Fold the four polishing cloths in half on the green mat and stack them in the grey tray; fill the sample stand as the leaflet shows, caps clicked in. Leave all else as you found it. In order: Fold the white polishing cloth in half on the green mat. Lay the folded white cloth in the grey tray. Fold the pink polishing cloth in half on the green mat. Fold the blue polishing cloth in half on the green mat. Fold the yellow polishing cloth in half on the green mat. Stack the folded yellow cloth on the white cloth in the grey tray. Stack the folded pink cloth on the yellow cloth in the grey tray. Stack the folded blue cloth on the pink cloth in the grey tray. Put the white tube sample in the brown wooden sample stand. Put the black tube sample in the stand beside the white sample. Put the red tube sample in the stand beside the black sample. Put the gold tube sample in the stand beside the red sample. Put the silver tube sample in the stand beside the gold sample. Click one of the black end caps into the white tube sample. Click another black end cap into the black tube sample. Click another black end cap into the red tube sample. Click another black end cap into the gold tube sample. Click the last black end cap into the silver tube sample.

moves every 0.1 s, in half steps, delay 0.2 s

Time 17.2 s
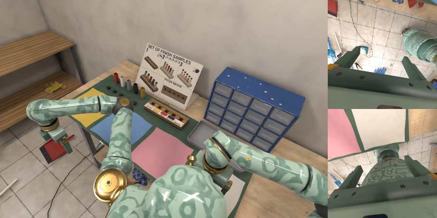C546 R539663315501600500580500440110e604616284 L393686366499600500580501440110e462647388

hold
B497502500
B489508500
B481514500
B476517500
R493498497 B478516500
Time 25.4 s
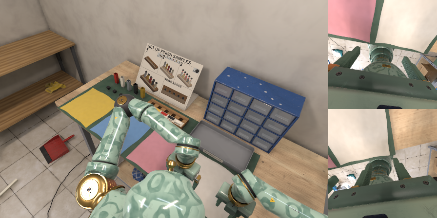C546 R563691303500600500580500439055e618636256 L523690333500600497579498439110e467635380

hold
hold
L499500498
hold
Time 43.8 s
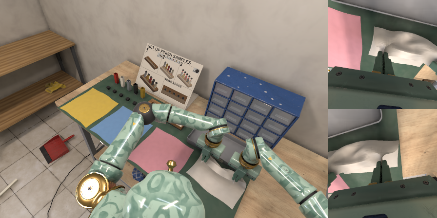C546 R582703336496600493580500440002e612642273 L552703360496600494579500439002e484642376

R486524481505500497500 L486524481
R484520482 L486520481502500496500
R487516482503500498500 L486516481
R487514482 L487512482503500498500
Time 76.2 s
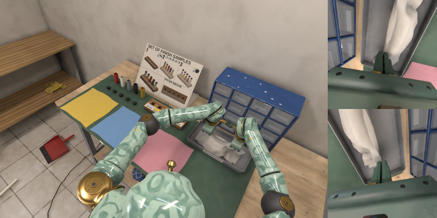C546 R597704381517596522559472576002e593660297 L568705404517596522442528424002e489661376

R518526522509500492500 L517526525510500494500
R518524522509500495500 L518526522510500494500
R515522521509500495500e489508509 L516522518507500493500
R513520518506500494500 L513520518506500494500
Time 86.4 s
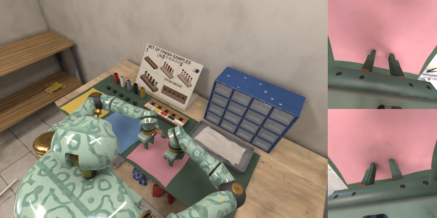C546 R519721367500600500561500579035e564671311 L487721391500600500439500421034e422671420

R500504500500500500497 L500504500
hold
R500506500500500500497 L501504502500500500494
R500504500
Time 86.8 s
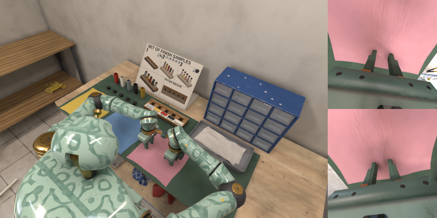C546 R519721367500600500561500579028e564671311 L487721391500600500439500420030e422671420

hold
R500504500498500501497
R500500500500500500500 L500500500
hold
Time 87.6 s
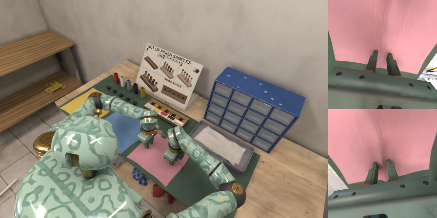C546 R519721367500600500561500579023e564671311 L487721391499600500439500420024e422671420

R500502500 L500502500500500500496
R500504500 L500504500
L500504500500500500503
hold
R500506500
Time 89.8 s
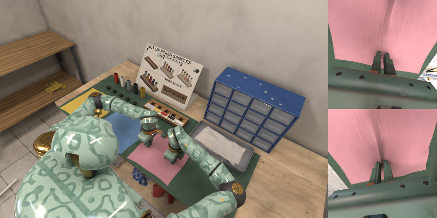C546 R519721367500600501561500579008e564671311 L487721391499600500439500420008e422671420

R500486500 L500486500500500500491
R499480498 L499480498
R496474498 L498474497
R496466498 L498466497
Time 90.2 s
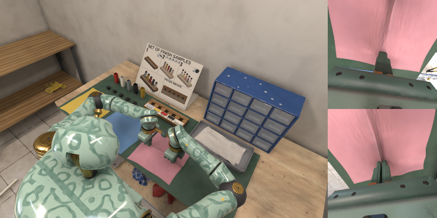C546 R519718367500600501561500579002e564670311 L487719391500600500439500420000e422670420

R497456499 L498458497
R498448497 L497450495
R497444495 L496444493
R496440493498500501500 L494440494502500499500
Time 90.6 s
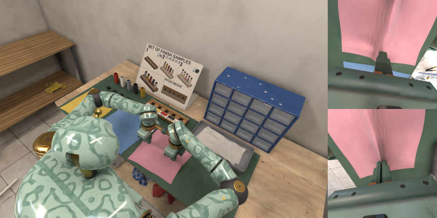C546 R518710367500600501561499579002e565664312 L487711391500600500439500420000e423665421

R493438493 L493438493
R489440490 L491440489
R487446487 L489446486
R488452484 L488454484
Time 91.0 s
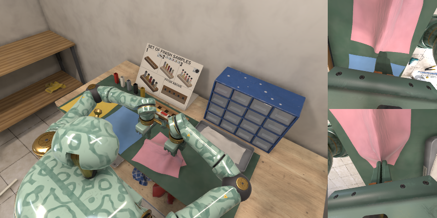C546 R517698365500600500561500579002e564657312 L486698389500600501440501420000e423657421

R489460486 L488460484
R490468487 L490468487
R491474489 L492476491
R495480491 L495482491
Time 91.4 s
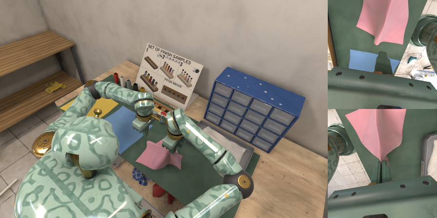C546 R515689362500600500561500579002e564651312 L483690386500600501439501420000e423652420

R496488493 L496486493
R498494497
hold
hold
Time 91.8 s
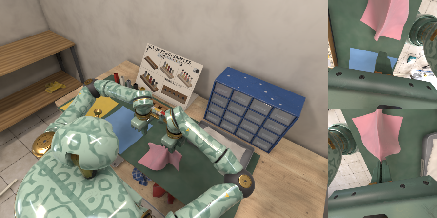C546 R514686361500600500561500579002e564650312 L483687385500600501439501420000e423650420

hold
hold
hold
hold
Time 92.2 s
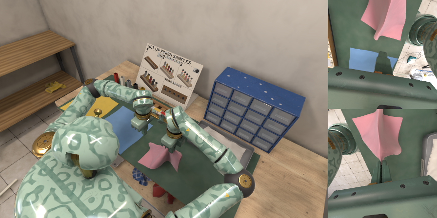C546 R514686361500600500561500579002e564650312 L483687385500600500439500420000e423650420

hold
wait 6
L499500498500500500510
R502502499 L502502499500500500507
R505504497 L503502498
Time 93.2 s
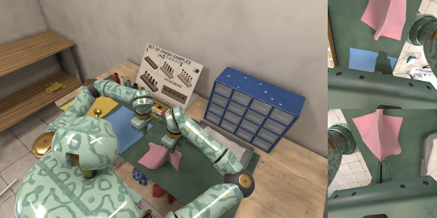C546 R514686361500600500561500579002e564650312 L483687385500600500439500420010e423650420

R509508495 L508504498500500500503
R509510495 L510506496500500500512
R512514493 L511508495
R515518493 L511510495500502500511
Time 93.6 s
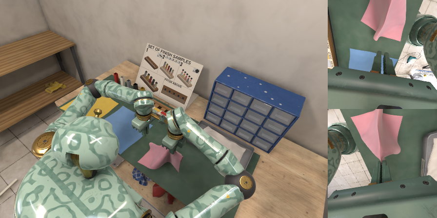C546 R516688361500600500561500579002e565651311 L484688385500600500439500420016e424650420

R518522491 L516514495
R520526490 L517516494499500498513
R524530490 L521518492
R526534489 L523520491500500500500
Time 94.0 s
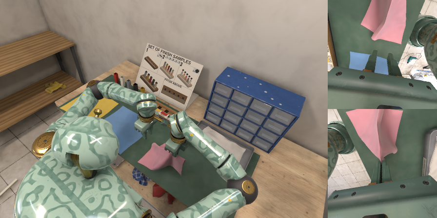C546 R519692359500600500561500579002e567654307 L487691384500600500439500421040e427652419

R526538489 L524522490
R526542489 L524524490
R526542489 L524526490
R526542489 L524526490
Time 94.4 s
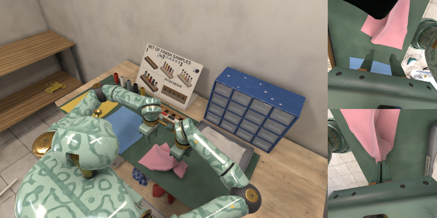C546 R525700357500600500561500579002e570659302 L492696382500600500439500421040e431655418

R524542490 L524524490
R523540491 L522524489
R519536493 L517522490
R515532493 L515520491
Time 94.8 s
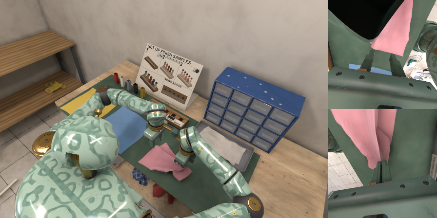C546 R530709355499600500561500579002e571664297 L497701380500600500439500421040e436658416

R513528494 L514516492
R511524495 L512514493
R508520498 L507512493
R505516497 L505510497
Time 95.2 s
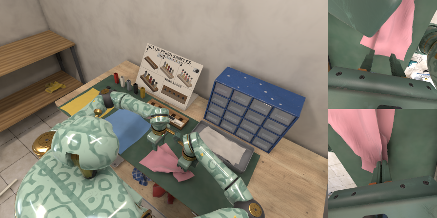C546 R533715354499600500561501579002e572667294 L500705379500600500439500421040e439661414

R505512497 L505506497
R503508498 L504504495
R502504499 L502502496
hold
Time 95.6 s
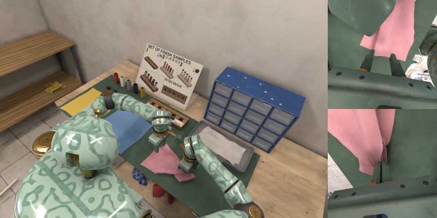C546 R534718354499600500561500579002e572668292 L501707378500600500439500421040e440662413

hold
hold
R502500499 L503502501
L510506501498500501496
R503500498 L518514503
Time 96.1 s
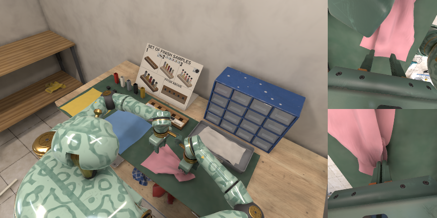C546 R534719354500600500561500579002e572669292 L502707378500600500439500421040e440662413

R506498499501498497500 L523522503500500500495
R508498498 L522530505
R508498498 L521534504
R508498498 L514534501
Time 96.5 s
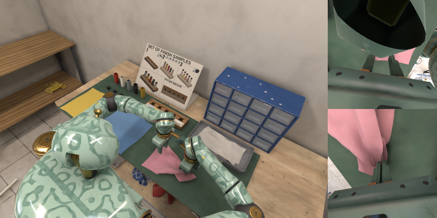C546 R536719354501600500560499580002e573668292 L506712379500600500439499421033e443664412

R509498499 L507530500
L503522501
R503498501 L500516500
R502498499
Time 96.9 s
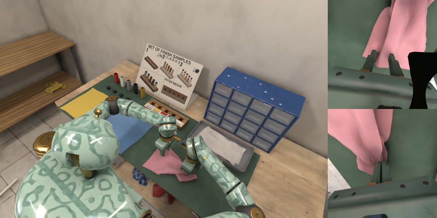C546 R537718353501600500560500580002e573668291 L508718379500600500439500421033e444668411

hold
hold
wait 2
L500500500
L500502500
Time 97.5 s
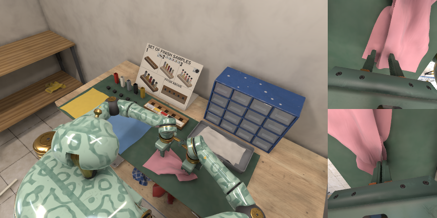C546 R537718353501600500560499580002e573668291 L508719379500600500439500421033e444669411

L499504498
L499504498
hold
L500502500
L499504498500500500495
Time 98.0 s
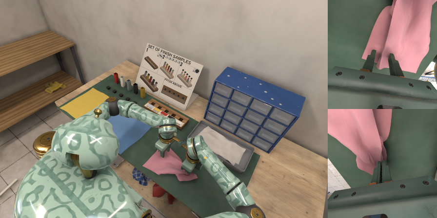C546 R537718353501600500560499580002e573668291 L508720379500600500439500421033e444669410

L498504497
L497502495500500500494
hold
L498502497500500500495
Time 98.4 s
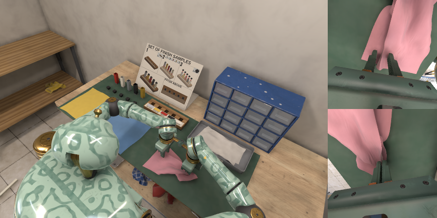C546 R537718353501600500560499580002e573668291 L508721379500600500439500421023e444670410

L496504498
L495504496500500500496
L495504496
L497504495500500500495
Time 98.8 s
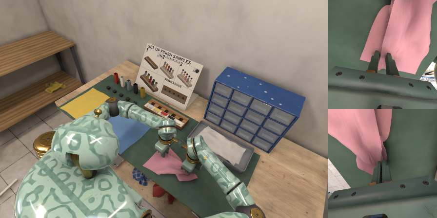C546 R537718353501600500560499580002e573668291 L508721378500600500439500421014e444670411

hold
L495504496500500500497
L494502494
L494504494
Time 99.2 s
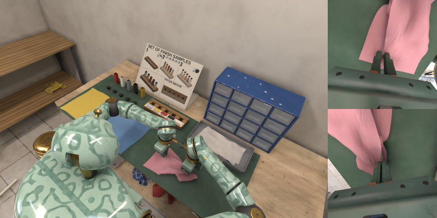C546 R537718353501600500560499580002e573668291 L507721378500600500439500421004e444670411

L494504494
hold
hold
L498502497
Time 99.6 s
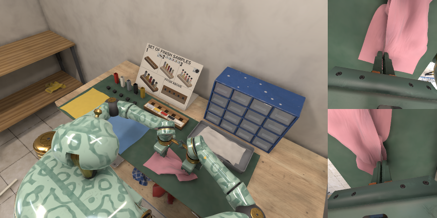C546 R537718353501600500560499580002e573668291 L507721377500600500439500421004e443670411

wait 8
L499498498500500500500
hold
L499500498500500500495
hold
L500500500500500500506
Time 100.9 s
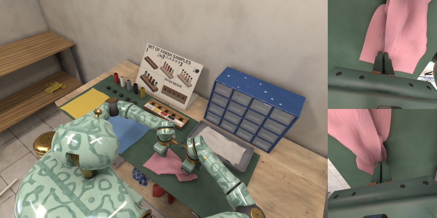C546 R537718353501600500560499580002e573668291 L507721377500600500439500421003e444670411

hold
hold
hold
L499500498500500500495
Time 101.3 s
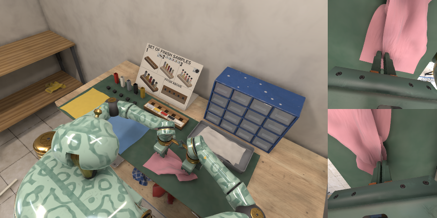C546 R537718353501600500560499580002e573668291 L507721377500600500439500421008e444670411

hold
hold
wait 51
R499494498 L497496499
R497488499 L497492499
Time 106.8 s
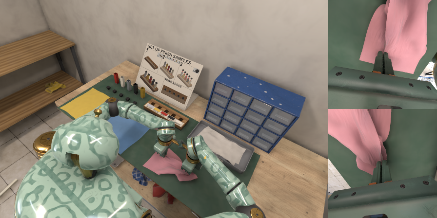C546 R537718353501600500560499580002e573668291 L507721377500600500439500421002e444670411

R498482501 L497486499
R498478501 L497478499
R497472499 L494470499
R494466499 L494464499
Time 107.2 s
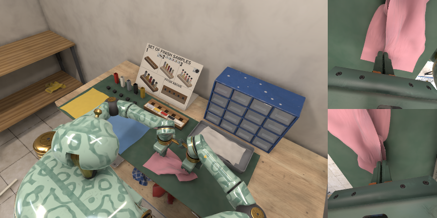C546 R537715354501600500560499580002e573666291 L506719377500600500439500421002e444669411

R490458499 L492458498
R487454498499502503500 L490452499
R486450497 L487446498
R485448495 L486444497
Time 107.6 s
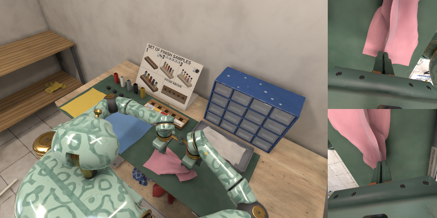C546 R536707353500600500561500579002e573662292 L505710377500600500439500421002e443663412

R482446494 L483444496
R480446494 L480446494
R477450493 L477448493
R476456491 L476452491
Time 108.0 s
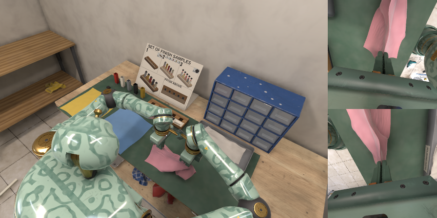C546 R532696352500600500561500579002e572656294 L502699376500600500439500421002e441656413

R476462491 L477460493
R479468492 L479466492
R484474493 L482474494
R487482494 L487480494
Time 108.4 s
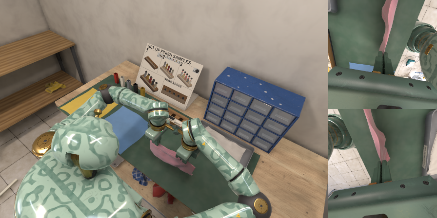C546 R528688351500600500561500579002e571651296 L497690375500600500439500421002e439651413

R488486496 L490484495
R491488496 L491488496
R493492497 L494492499
hold
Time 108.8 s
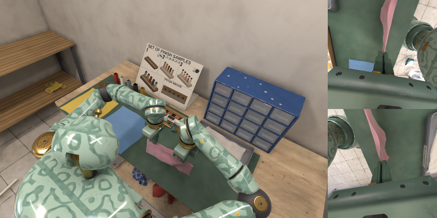C546 R526685350500600500561500579002e571650297 L495687374500600500439500421002e438649414

hold
hold
hold
hold
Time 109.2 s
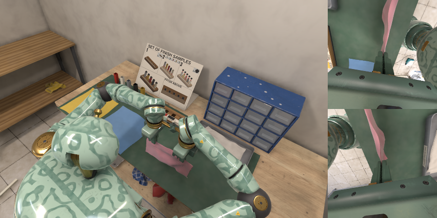C546 R525685350500600500561500579002e571649297 L495686374500600500439500421002e438649414

hold
hold
hold
hold
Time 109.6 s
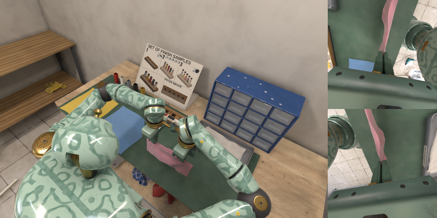C546 R525685350500600500561500579002e571649297 L495686374500600500439500421002e438649414

hold
hold
hold
hold
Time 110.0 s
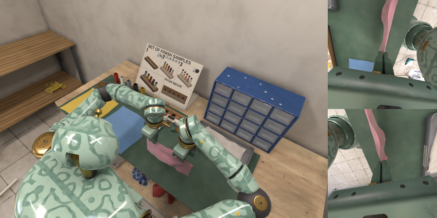C546 R525685350500600500561500579002e571649297 L495686374500600500439500421002e438649414

hold
hold
R500504500 L500504500
R501508502 L500508500
